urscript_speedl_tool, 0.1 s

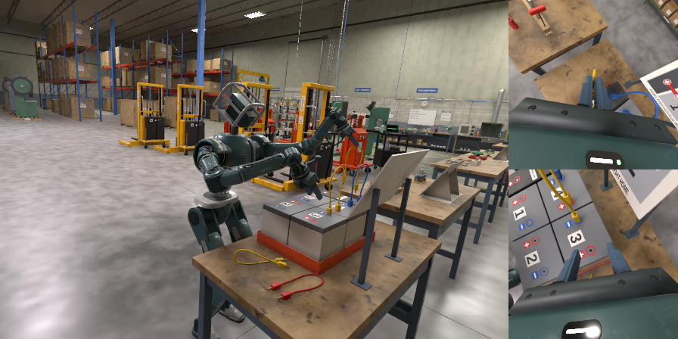R 271 332 1103, 56 76 33, 51 0 -86, 50. L 587 164 1575, 66 75 -1, -3 2 -100, 6. Base. Camera 665, 2 22 98, 100 -7 0

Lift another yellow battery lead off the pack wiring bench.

speedl(in_tool([0.000, 0.000, 0.000, 0.00, 0.00, 0.00]), a=5) # right
rq_move(140) # right
speedl(in_tool([0.000, 0.000, 0.000, 0.00, 0.00, 0.00]), a=5) # left
rq_move(255) # left
set_base([0.000, 0.000, 0.00])
